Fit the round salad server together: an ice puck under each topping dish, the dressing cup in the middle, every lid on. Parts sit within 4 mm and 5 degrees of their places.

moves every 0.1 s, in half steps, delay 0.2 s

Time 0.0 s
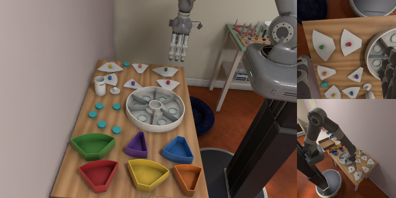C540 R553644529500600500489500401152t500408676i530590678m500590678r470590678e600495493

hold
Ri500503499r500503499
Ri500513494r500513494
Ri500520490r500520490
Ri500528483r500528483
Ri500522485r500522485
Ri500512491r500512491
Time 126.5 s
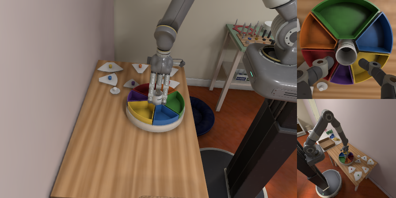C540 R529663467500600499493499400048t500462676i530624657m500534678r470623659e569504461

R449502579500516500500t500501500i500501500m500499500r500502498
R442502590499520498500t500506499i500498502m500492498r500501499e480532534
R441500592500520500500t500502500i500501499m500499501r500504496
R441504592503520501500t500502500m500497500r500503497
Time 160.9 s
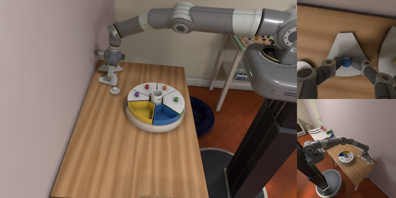C540 R462694526486599499492500600017t500479675i530616664m500519678r470614665e545582477

R500442500i500497502
R504426499i500497502e492438475
R509414490500504500500
R516412480500510500500
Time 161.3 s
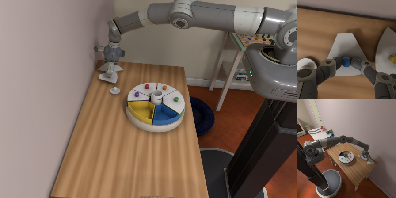C540 R462686526485599499492500600017t500478675i530610668m500519678r470609669e544575475

R532424464499518498500
R546442450499524498500
R555454439499528498500
R568462426499534498500
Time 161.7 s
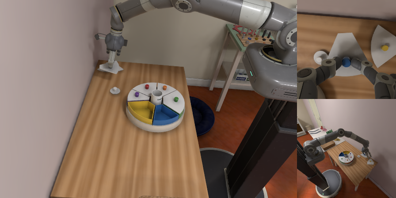C540 R466668521485599500500500600017t500478675i530609669m500519678r470609669e543554464

R576472419499538498500
R580486413499542498500
R583496408499544496500
R585500408501544496500e534464395
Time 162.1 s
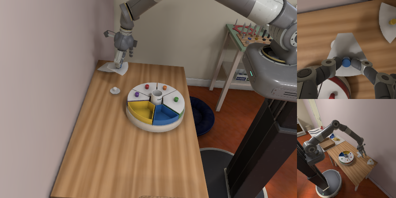C540 R480659506485599503525501597017t500478675i530609669m500519678r470609669e547534446

R585500408501544497500e537472397
R585502408499544498500e543474403
R584502410499542498500
R584502410499544498500
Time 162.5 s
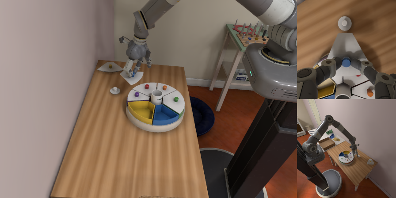C540 R499659486487599508556501583017t500478675i530609669m500519678r470609669e555524424

R583500408501544497500
R583500408501544497500
R582502411499542498500
R577502417499538498500
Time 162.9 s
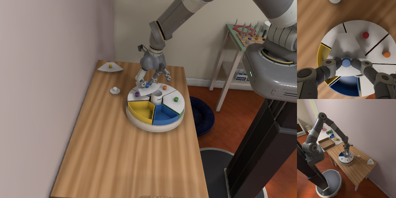C540 R518659465490599512580501560017t500478675i530609669m500519678r470609669e567519404

R565504429499534498500
R543512454499524498500
R523528475499512498500
R508552491
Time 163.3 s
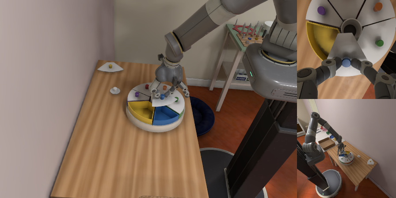C540 R533659449494599514593501536017t500478675i530609669m500519678r470609669e582518386

R500564500
R500550500
R500528500500500500500e485524494
R500510500
